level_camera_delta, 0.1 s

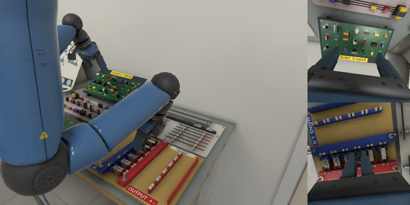R -26 375 530, -29 94 19, 55 0 84, 16. L -255 237 929, 27 87 42, -82 -3 57, 94. Base. Camera 1223, 2 40 92, 100 -5 0

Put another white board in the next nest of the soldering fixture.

R500501500500500500497 L500500500 B500500500
